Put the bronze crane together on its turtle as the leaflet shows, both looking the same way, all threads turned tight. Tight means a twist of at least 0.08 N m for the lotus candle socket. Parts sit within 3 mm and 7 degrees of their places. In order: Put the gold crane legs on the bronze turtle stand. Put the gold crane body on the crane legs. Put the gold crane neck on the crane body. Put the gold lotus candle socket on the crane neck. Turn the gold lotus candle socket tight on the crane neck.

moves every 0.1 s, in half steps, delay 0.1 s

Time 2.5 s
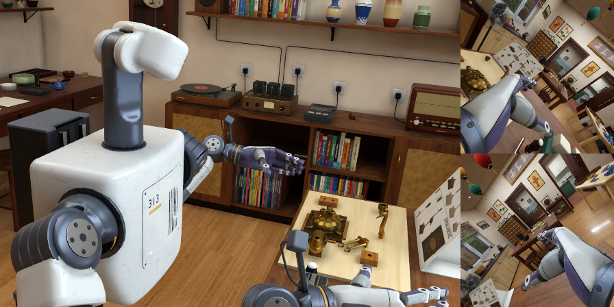C520 R571605403567511573574489434096t515488623i521606624m504606625r487607622l472604602e469655345 L542619555558514420418504442096t515512623i521394624m504394625r487393622l472396602e444667540

hold
R500498500 L500498500
R500490500e500490500 L500490500e500490500
R500478500e500478500 L500478500e500478500
R500468500e498466501 L500468500e500466497
R500460500e500460500 L500460500e500460500
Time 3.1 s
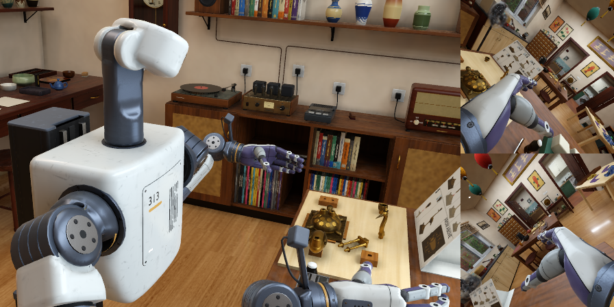C520 R571602403567511573574489434096t515488623i521606624m504606625r487607622l472604602e469653345 L542616555558514420419504442096t515512623i521394624m504394625r487393622l472396602e444665540

R500450500e504454499 L500450500e501454504
R500446500e507452499 L500446500e499452508
R500450500e504454499 L500450500e501454504
R500456500e500456500 L500456500e500458500
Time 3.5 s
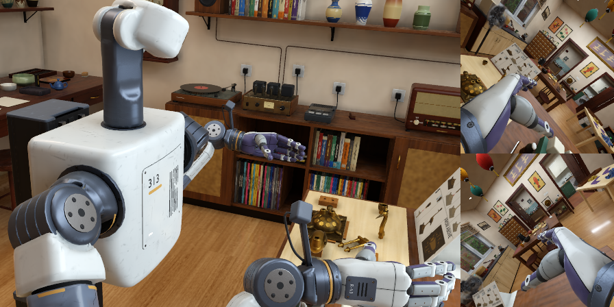C520 R571593403567511573574489434096t515488623i521606624m504606625r487607622l472604602e470644345 L542606555558514420419504442096t515512623i521394624m504394625r487393622l472396602e444656541

R500458500e500456500 L500458500e502458499
R500456500e500458500 L500458500e500458500
R500458500e500458500 L500460500e499458498
R500458500e500458500 L500458500e500458500
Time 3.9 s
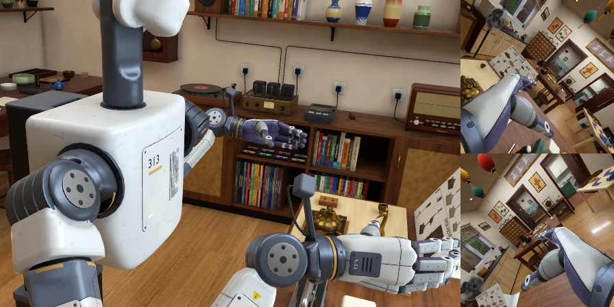C520 R571583403567511573574489434096t515488623i521606624m504606625r487607622l472604602e470635345 L542597555558514420418504442096t515512623i521394624m504394625r487393622l472396602e444647542

R500460500e497458500 L500458500e499458498
R500458500e500458500 L500458500e500458500
R500460500e498460501 L500460500e499460498
R500458500e500458500 L500458500e500458500
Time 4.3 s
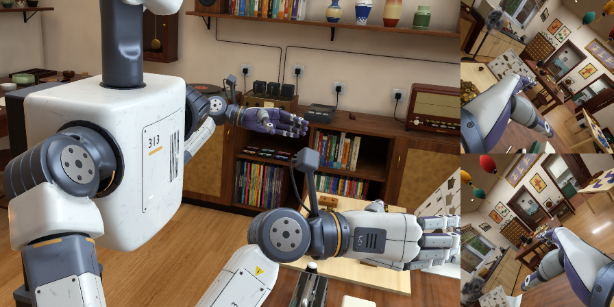C520 R571574403567511573574489434096t515488623i521606624m504606625r487607622l472604602e470626345 L542588555558514420419504442096t515512623i521394624m504394625r487393622l472396602e444638542

R500456500e500456500 L500456500e500456500
R500458500e500458500 L500458500e500458500
R500460500e500460500 L500460500e500460497
R500458500e500458500 L500460500e500458500
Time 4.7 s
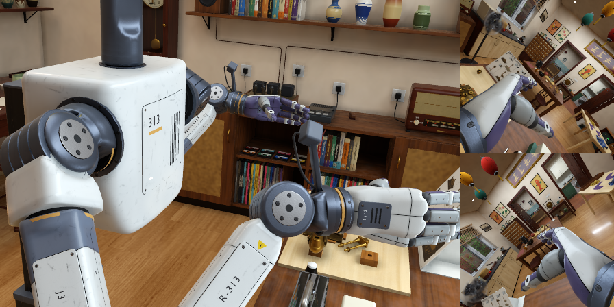C520 R571565403567511573574489434096t515488623i521606624m504606625r487607622l472604602e470617345 L542579555558514420419504442096t515512623i521394624m504394625r487393622l472396602e444629542

R500458500e500458500 L500458500e500458500
R500458500e500458500 L500458500e500458500
R500458500e500458500 L500458500e500458500
R500462500e497460500 L500462500e500460497
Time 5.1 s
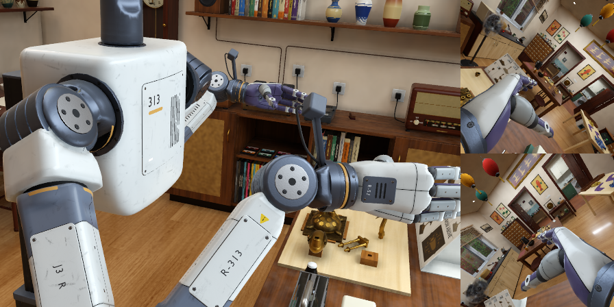C520 R571557403567511573574489434096t515488623i521606624m504606625r487607622l472604602e470608345 L542571555558514420419504442096t515512623i521394624m504394625r487393622l472396602e444620542

R500468500e493462501 L500468500e501462492
R500480500e491474502 L500480500e499472490
hold
hold
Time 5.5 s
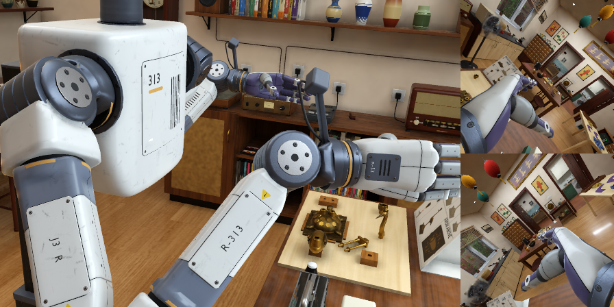C520 R571550403567511573574489434096t515488623i521606624m504606625r487607622l472604602e469600345 L542564555558514420418504442096t515512623i521394624m504394625r487393622l472396602e444613540

hold
hold
L500498500
hold
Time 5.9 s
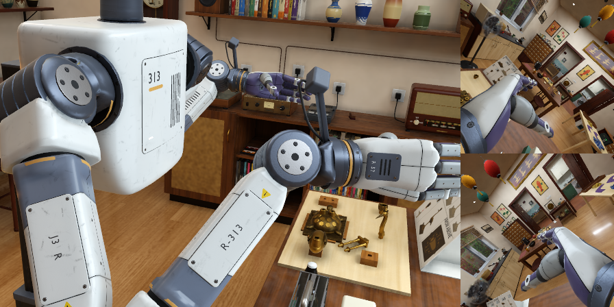C520 R571550403567511573574489434096t515488623i521606624m504606625r487607622l472604602e469600345 L542564555558514420419504442096t515512623i521394624m504394625r487393622l472396602e444612540

B500503502
B500509507
B500516512
B500523518
B501530523
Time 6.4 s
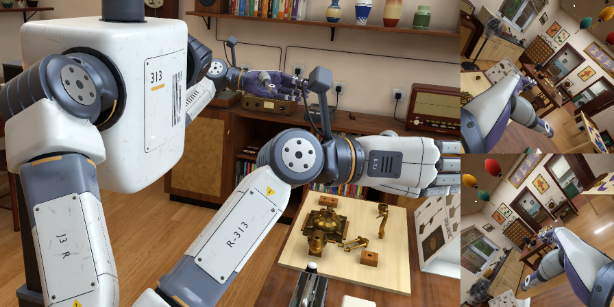C520 R572550408566510574575489435096t515488623i521606624m504606625r487607622l472604602e472600349 L541563559559514421420504441096t515512623i521394624m504394625r487393622l472396602e443612543

B502537528
B502543532
B503549536
B506554540
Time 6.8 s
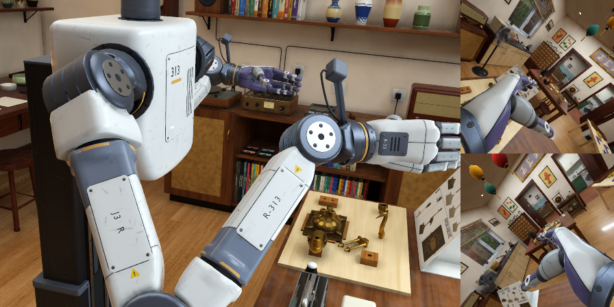C520 R581550433560511579580489441096t515488623i521606624m504606625r487607622l472604602e485600366 L538564581565514426425504435096t515512623i521394624m504394625r487393622l472396602e442612557

B508560544
B510563547
B513566549
B516569551
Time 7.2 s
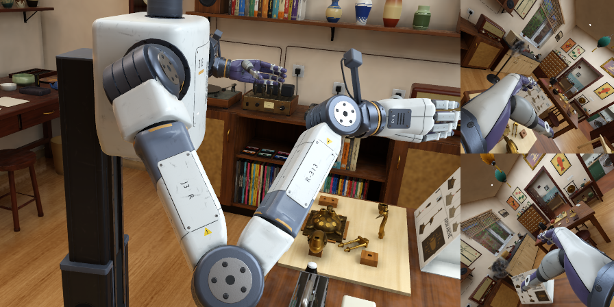C520 R593550473550511586587489451096t515488623i521606624m504606625r487607622l472604602e506600394 L531564615574514434433504426096t515512623i521394624m504394625r487393622l472396602e439612579

B519571552
B522571554
B525570553
B528568553
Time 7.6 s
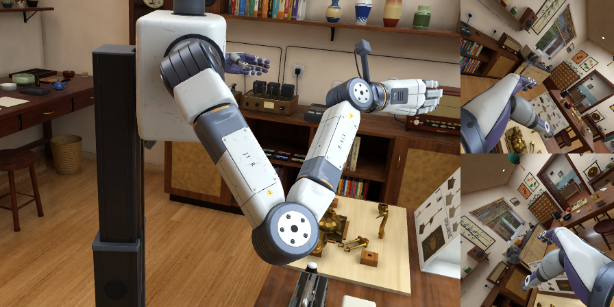C520 R604550524536511593593489465096t515488623i521606624m504606625r487607622l472604602e531600433 L522564655583514446445504416096t515512623i521394624m504394625r487393622l472396602e436612605

B530567553
B531564552
B532560549
B532554546
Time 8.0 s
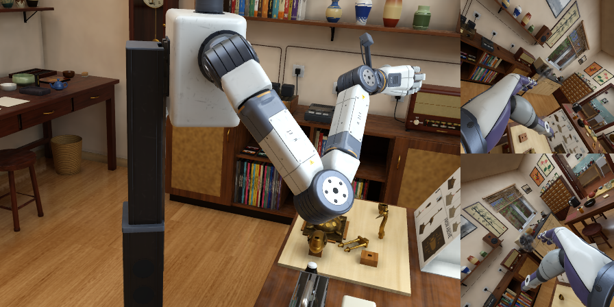C520 R613550575521511597597489480096t515488623i521606624m504606625r487607622l472604602e554600473 L511564691590514460459504409096t515512623i521394624m504394625r487393622l472396602e434612629

B532550543
B531544540
B529539536
B526534532
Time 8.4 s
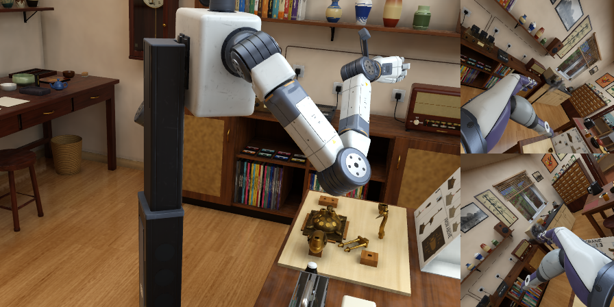C520 R617550617509511599599489493096t515488623i521606624m504606625r487607622l472604602e572600508 L502564719595514472471504404096t515512623i521394624m504394625r487393622l472396602e433612648

B523528527
B519522523
B515517517
B510511512
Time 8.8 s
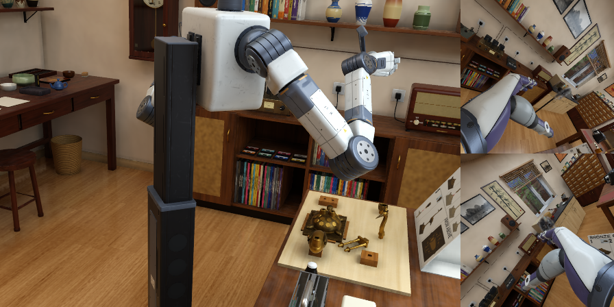C520 R619550644500511599599489501096t515488623i521606624m504606625r487607622l472604602e582600531 L495564736597514480479504402096t515512623i521394624m504394625r487393622l472396602e433612658

B505506506
hold
hold
hold
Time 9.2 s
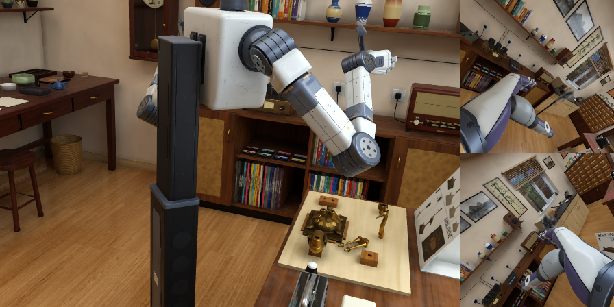C520 R619550650498511599599489503096t515488623i521606624m504606625r487607622l472604602e585600537 L493564740597514482481504402096t515512623i521394624m504394625r487393622l472396602e432612661

hold
hold
hold
hold
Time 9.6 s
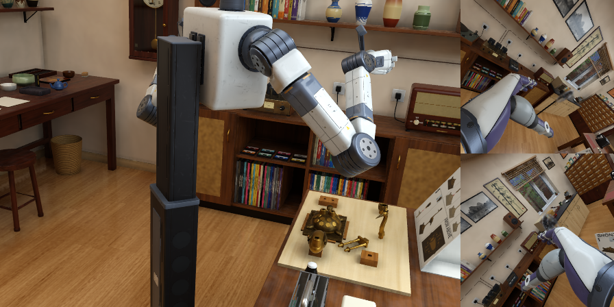C520 R619550649498511599599489503096t515488623i521606624m504606625r487607622l472604602e585600537 L493564739597514482481504402096t515512623i521394624m504394625r487393622l472396602e432612661

hold
hold
E494502
E476507
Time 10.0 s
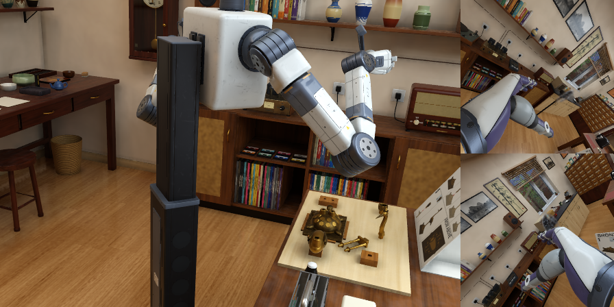C520 R619550650498511599599489503096t515488623i521606624m504606625r487607622l472604602e585600537 L493564739597514482481504402096t515512623i521394624m504394625r487393622l472396602e432612661

E447515
E415525
E384533
E361540
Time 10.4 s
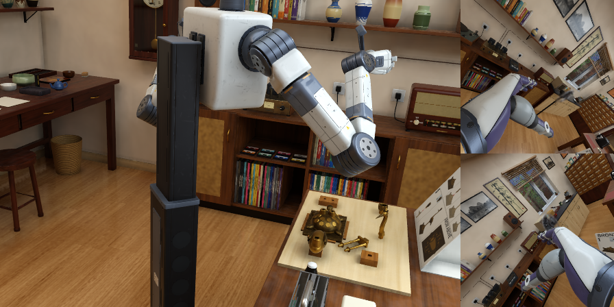C520 R619550650498511599599489503096t515488623i521606624m504606625r487607622l472604602e585600537 L493564739597514482481504402096t515512623i521394624m504394625r487393622l472396602e432612661

E345545
E336548
E338547
E348544
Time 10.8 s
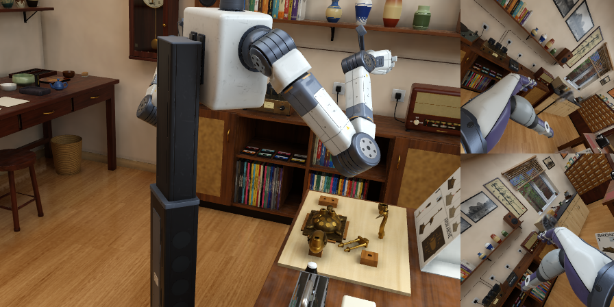C520 R619550650498511599599489503096t515488623i521606624m504606625r487607622l472604602e585600537 L493564739597514482481504402096t515512623i521394624m504394625r487393622l472396602e432612661

E367538
E393531
E425522
hold
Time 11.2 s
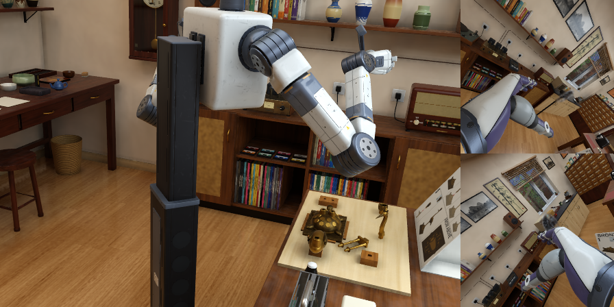C520 R619550650498511599599489503096t515488623i521606624m504606625r487607622l472604602e585600537 L493564739597514482481504402096t515512623i521394624m504394625r487393622l472396602e432612661

hold
hold
hold
hold
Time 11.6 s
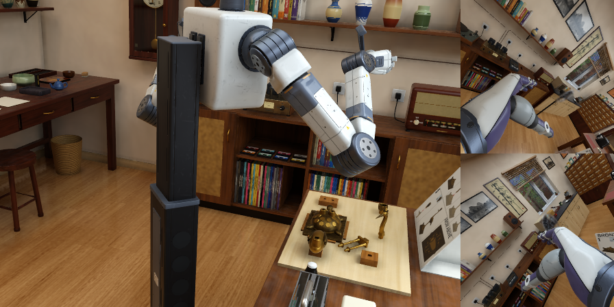C520 R619550650498511599599489503096t515488623i521606624m504606625r487607622l472604602e585600537 L493564739597514482481504402096t515512623i521394624m504394625r487393622l472396602e432612661

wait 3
Ri498500500m500487500r500495501
Ri496500500m500461491r500472499l501485506
Ri495500500m501443468r501440477l505454502
Rm502453453r502441452l507436478
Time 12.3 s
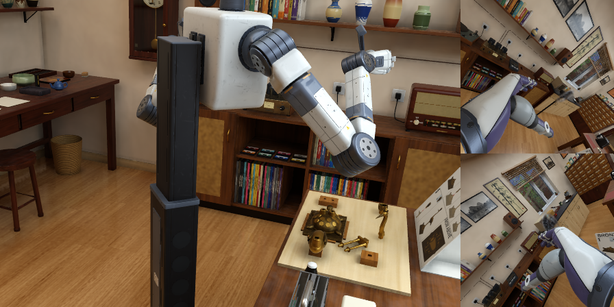C520 R619550650498511599599489503090t515488623i518605624m504580622r487589622l472596606e585600537 L493564739597514482481504402096t515512623i521394624m504394625r487393622l472396602e432612661

Ri498500500m502476459r504465447l506452454
Rm501494478r502491466l504479458
Rl501499476
Rl501500495
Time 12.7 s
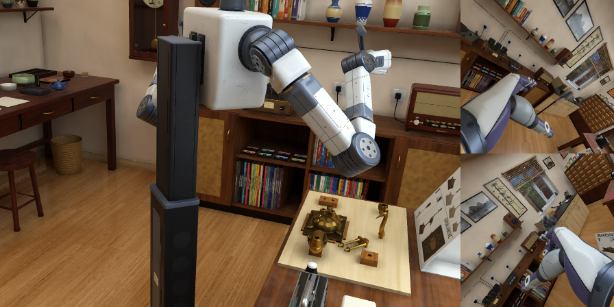C520 R619550650498511599599489503072t515488623i516605624m506544575r490540568l478538564e585600537 L493564739597514482481504402096t515512623i521394624m504394625r487393622l472396602e432612661

R500502500r500500499l501500498
R508516499496504502500l500500499
R527546492487514507500l500501499
R546582481477526514500l500501499e473526508
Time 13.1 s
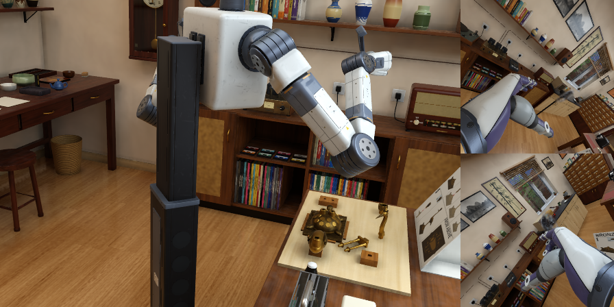C520 R620552649500513599599490501072t515488623i516605624m506544575r490540566l479538561e585601537 L493564739597514482481504402096t515512623i521394624m504394625r487393622l472396602e432612661

R559622468466536522500e459538511
R562658451456544527500e447546512
R554686428447548532500e437550511
R535706402441552540500e427552511
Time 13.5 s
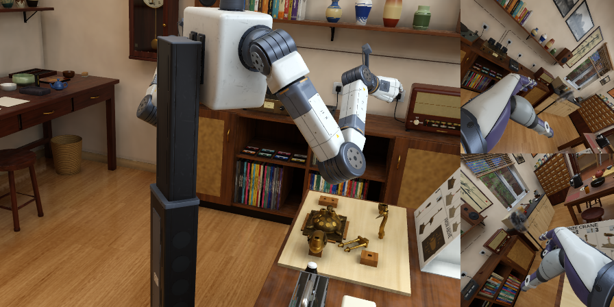C520 R633581641521539589597503476072t515488623i516605624m506544575r490540566l479539560e577607539 L493564739597514482481504402096t515512623i521394624m504394625r487393622l472396602e432612661

R507710384437554543500e421548512
R476704372434554547500e417542512
R448680370438548547500e421536510
R429654374442544546500e425530508
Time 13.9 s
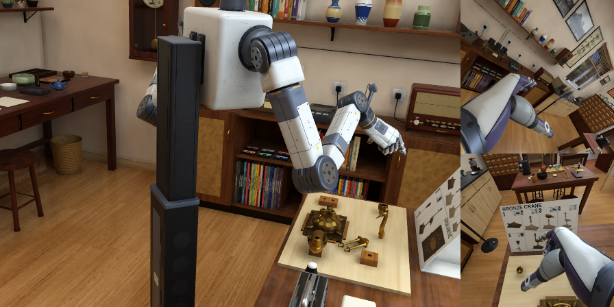C520 R632624615529580553578512439072t515488623i516606624m506544575r490540566l479539560e561617540 L493564739597514482481504402096t515512623i521394624m504394625r487393622l472396602e432612661

R424620390449536540500e435522507
R430586417460528531500e449514508
R448554444472520522500e465510505
R472526472485510513500e486506505
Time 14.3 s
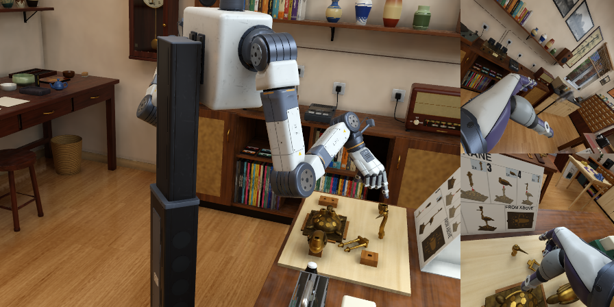C520 R617648593514597519559507419072t515488623i516606624m506544575r490540566l479539560e547622541 L493564739597514482481504402096t515512623i521394624m504394625r487393622l472396602e432612661

hold
R498502498 L500500500
hold
hold
R500512498498502502500t500510501i500490501
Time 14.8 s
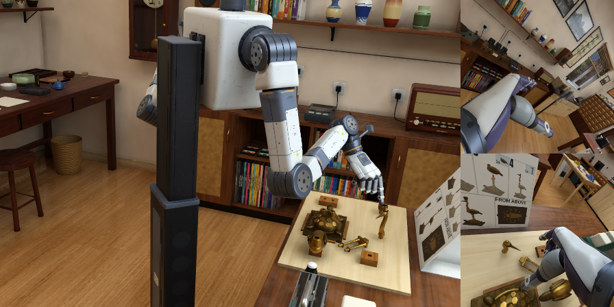C520 R615650591511598515556506418072t515488623i516606624m506544575r490540566l479539560e545623542 L493564739597514482481504402096t515512623i521394624m504394625r487393622l472396602e432612661

R500528494496504504500t500512501i500489501
R501550488492506505500t500513501i500487501
R501568482488508505500t500512500i500487500
R500578478487510507500t500505501i500494501l500500499
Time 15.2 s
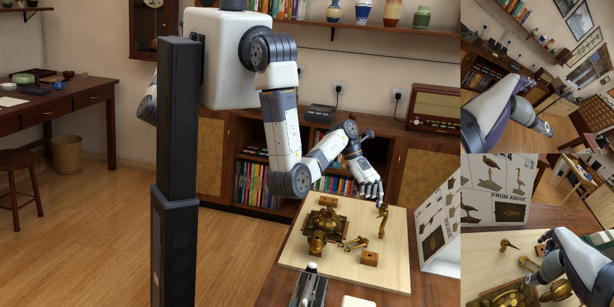C520 R615655589509599511554505416055t515499624i516594625m506544575r490540566l479539560e544623542 L493564739597514482481504402096t515512623i521394624m504394625r487393622l472396602e432612661

R500576480489510507500t501519500i501481500m500500497r500501498l500500498
R499560484492508505500t500505500i500495500m500500499r500500499l500500499e504500506
R499538490494504504500t501520498i501480498m500500498r500500498l501500498
R500518494t499496500i499506500m500500502r500500501l501500501
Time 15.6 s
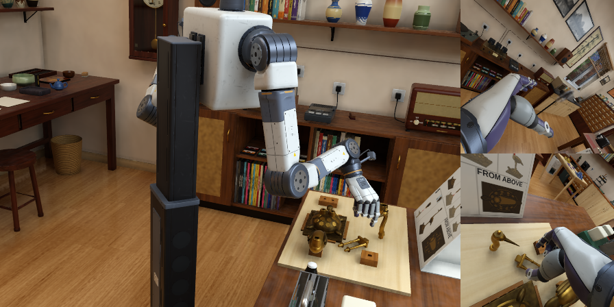C520 R614671585504600503548500412031t516514625i516577626m506544573r490540565l478539559e543624544 L493564739597514482481504402096t515512623i521394624m504394625r487393622l472396602e432612661

Rt499495500i499507500
hold
R500500500
hold
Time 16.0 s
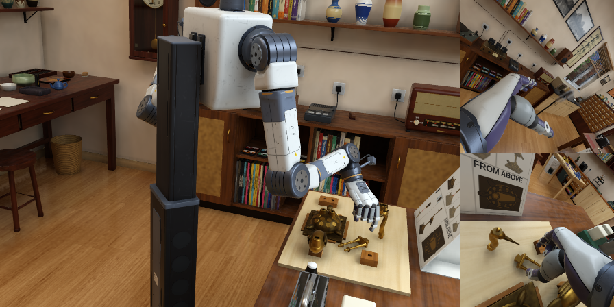C520 R614673584504600501548499412037t515511625i515582626m506544575r490540566l479539560e544623544 L493564739597514482481504402096t515512623i521394624m504394625r487393622l472396602e432612661

R504502502498500506500
R510504505493500510500
R517508507491500517500
R519516509488500521500
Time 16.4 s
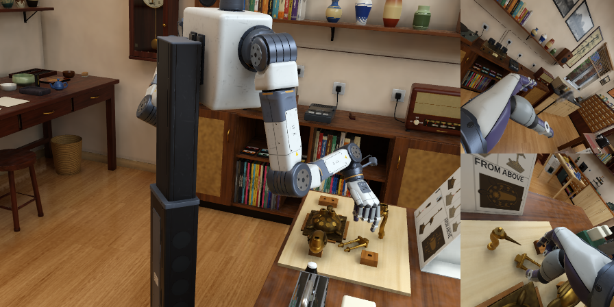C520 R615673584500600499548499412038t515510625i515583626m506544575r490540566l479539560e546623546 L493564739597514482481504402096t515512623i521394624m504394625r487393622l472396602e432612661

R516530507489500519500
R508542505491500515500
R500548500
R494550498
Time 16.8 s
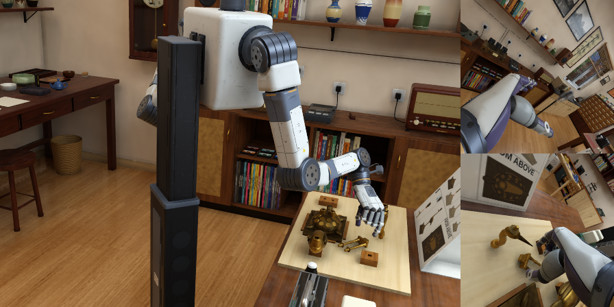C520 R618679585487599492548499412038t515510625i515583626m506544575r490540566l479539560e552622554 L493564739597514482481504402096t515512623i521394624m504394625r487393622l472396602e432612661

R492544495500500500500
R494534496
R498522498
R498512498
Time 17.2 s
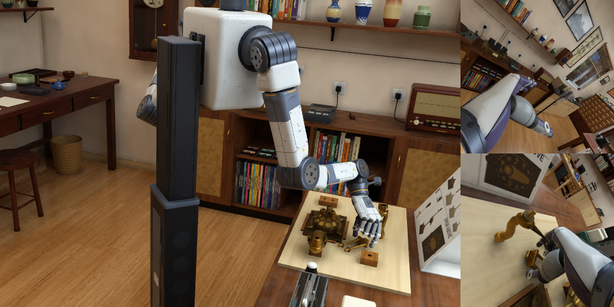C520 R616688585485599491548499412038t515510625i515583626m506544575r490540566l479539560e552622556 L493564739597514482481504402096t515512623i521394624m504394625r487393622l472396602e432612661

R500506500
hold
hold
hold
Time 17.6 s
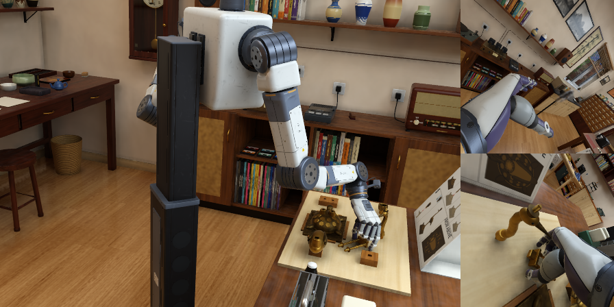C520 R616690585486599491548499412038t515510625i515583626m506544575r490540566l479539560e552622556 L493564739597514482481504402096t515512623i521394624m504394625r487393622l472396602e432612661

Rt501506500i500495500
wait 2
Rt500504500i500495500
Rt500504500i500495500
Ri500495500
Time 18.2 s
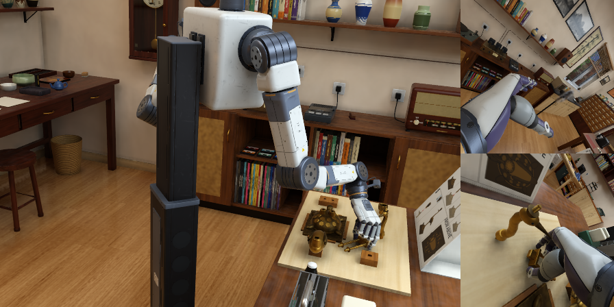C520 R616690585486599491548499412029t515516625i515577626m506544575r490540566l479539560e552622556 L493564739597514482481504402096t515512623i521394624m504394625r487393622l472396602e432612661

Rt500504500i500494500
Rt500505500i500494500
Rt500505500i500494500
Rt500506499i500494499m500500499
Rt501515497i502486496m500500497r500500497l500500498
Rt502524494i503477493
R500496500t502526493i503476492m500500497r500500497l501500497
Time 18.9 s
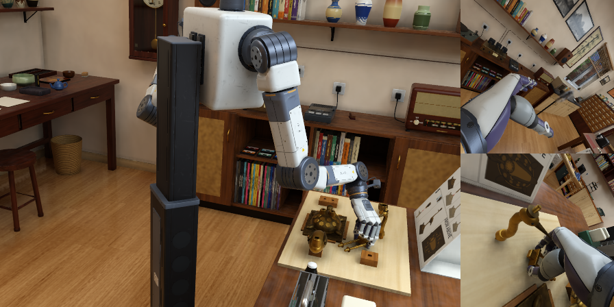C520 R616690585486599491548499412024t515519625i515571626m506544574r490540566l479539559e552622556 L493564739597514482481504402096t515512623i521394624m504394625r487393622l472396602e432612661

R500490500t502527493i503476493m500500497r500500497l501501497
R500480500m500500497r500500497
R500466500t502526493m500500497r500500497l500500498
R500456500i503475492m500500497r500500497l500500498
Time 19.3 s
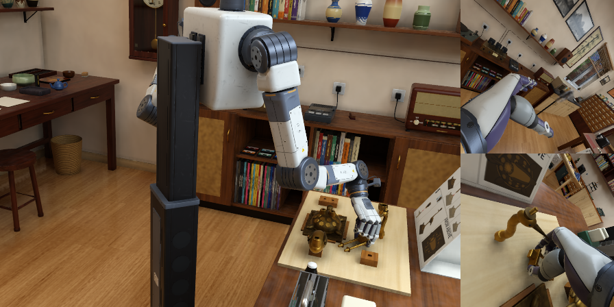C520 R616688585486599491548499412022t515520625i515571625m506544570r490540562l479540556e551622555 L493564739597514482481504402096t515512623i521394624m504394625r487393622l472396602e432612661

R500458500e505498486
R500472500t502525493m500500497r500501497l500501498
R500486500
Rm500500497l500501498
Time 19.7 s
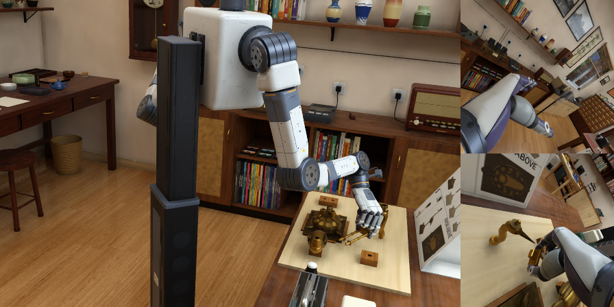C520 R616680585486599491548499412022t515520624i514571625m506544566r490540559l479540553e552622553 L493564739597514482481504402096t515512623i521394624m504394625r487393622l472396602e432612661

hold
Rt501525493m500501498r500501499
R500500500e491502507
Re478506522
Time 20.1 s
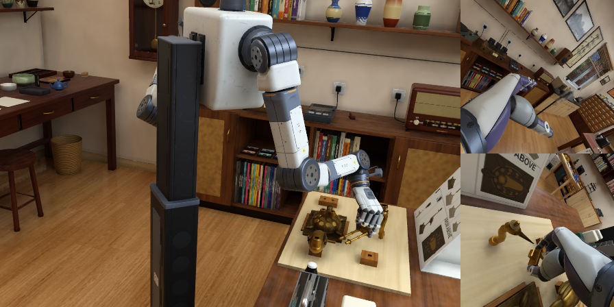C520 R616680585486599491548499412022t516520624i514571625m506544563r490541557l478541552e552622553 L493564739597514482481504402096t515512623i521394624m504394625r487393622l472396602e432612661

Rr499501499l500501499e467508534
Re465508539
R498494502500500498500e466508532
R494478504504498496500e471506510
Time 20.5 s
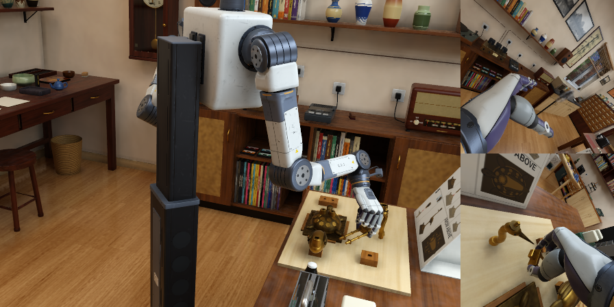C520 R616680585485599491548500412023t515520624i514571625m506545563r490542556l478542551e546624559 L493564739597514482481504402096t515512623i521394624m504394625r487393622l472396602e432612661

R492456505509494491500
R485430509515492485500
R481410513522488480500
R477400516526486478500
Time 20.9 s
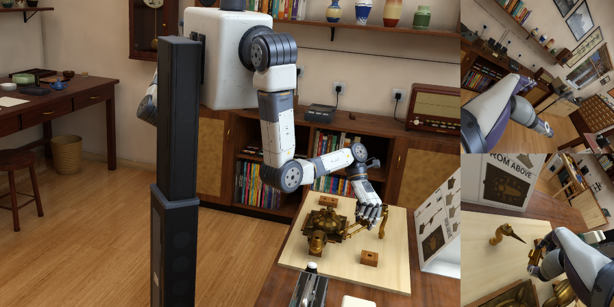C520 R615672586492600497551502414023t515520624i514571625m506545563r490543556l478542551e539625558 L493564739597514482481504402096t515512623i521394624m504394625r487393622l472396602e432612661

R475400516526486478500e461502465
R477404518526486478500e464500467
R477412518528486478500e466498469
R477420516528486478500t500525493r500501500e473496460
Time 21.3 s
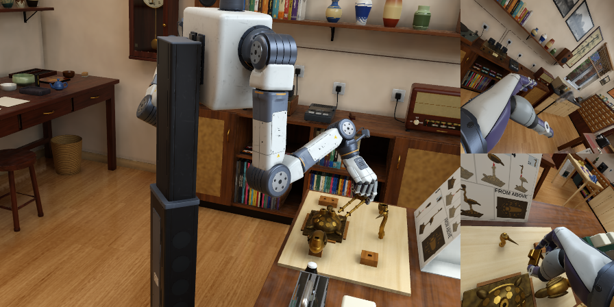C520 R610651590508598516560508420023t515520624i514571625m506545563r490543556l478542551e530626551 L493564739597514482481504402096t515512623i521394624m504394625r487393622l472396602e432612661

R477428516528486478500e473494456
R477438516528486476500e467492457
R477450516528486478500e459492461
R479462516526486478500e453488456
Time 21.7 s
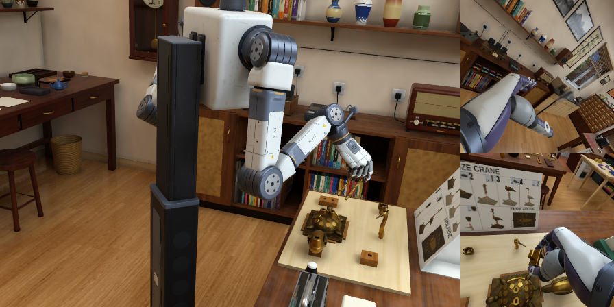C520 R606635595521591536570512429023t513520624i514571625m506545563r490543556l478542551e524624543 L493564739597514482481504402096t515512623i521394624m504394625r487393622l472396602e432612661

R479472518526486476500e449482452
R479482518528486476500e446476444
R477492516528486476500e444472442
R479502516528486478500
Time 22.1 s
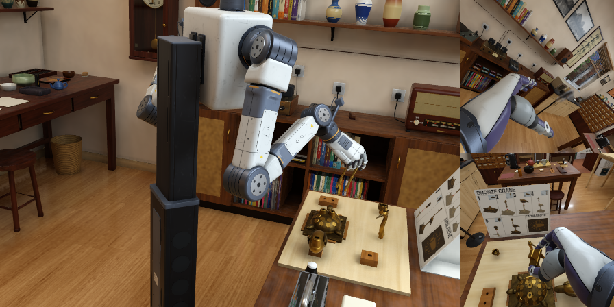C520 R602629599531578555578512439023t513520624i514571625m506545563r490543556l478542551e514621533 L493564739597514482481504402096t515512623i521394624m504394625r487393622l472396602e432612661

R479514516528486478500
R479524516528486476500t504525494
R479534516526486476500
R479542516526486476500
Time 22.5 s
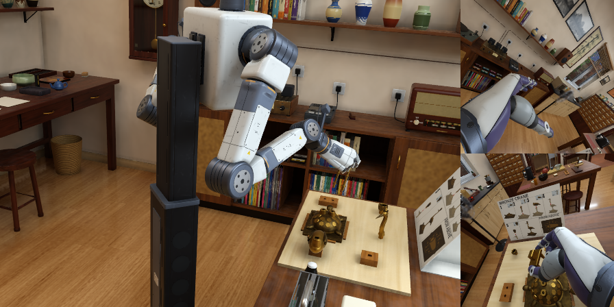C520 R598630603536560572586510450023t513520624i514571625m506545563r490543556l478542551e502614523 L493564739597514482481504402096t515512623i521394624m504394625r487393622l472396602e432612661

R481550517528486476500
R481556519528486476500
R481560519526486478500
R481562517521486482500
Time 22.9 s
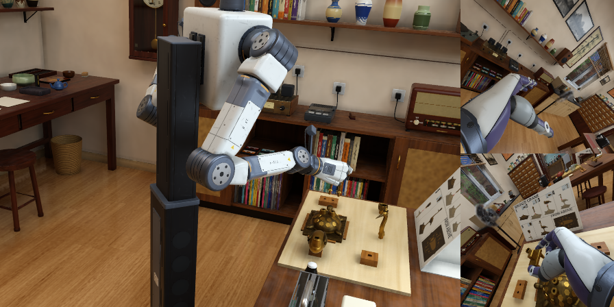C520 R594639608536538585592503460023t513520624i514571625m506545563r490543556l478542551e489611527 L493564739597514482481504402096t515512623i521394624m504394625r487393622l472396602e432612661

R483558513519488485500
R489548509513494489500
R496536506507498492500e504508530
R500524502
